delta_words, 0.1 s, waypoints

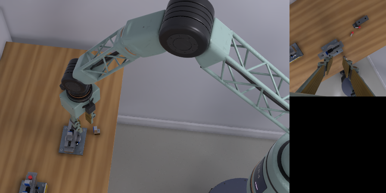R -144 1494 728, 0 100 -1, 69 1 72, 44. Base. Camera 1645, 6 87 50, 100 -6 0

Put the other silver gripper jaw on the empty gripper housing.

R right 22 down 20 away 15 tipaway 1 ccw 25 B500500500
